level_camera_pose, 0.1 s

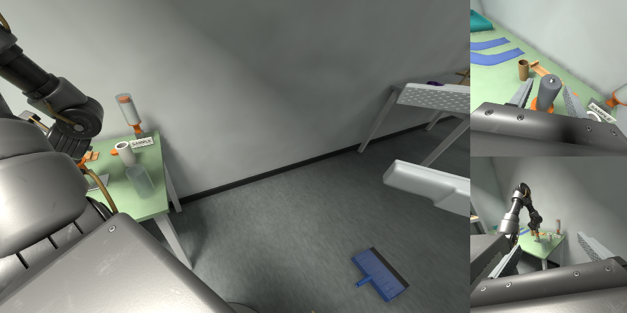R 157 83 130, -82 7 57, 56 -17 81, 110. L -555 336 435, -75 43 51, 56 0 83, 60. Camera 535, 0 66 75, 100 0 0
R539521283418507557556483581110 L361584359425543551556500583060

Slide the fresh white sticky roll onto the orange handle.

R539521282 L362574359426544551557500582063
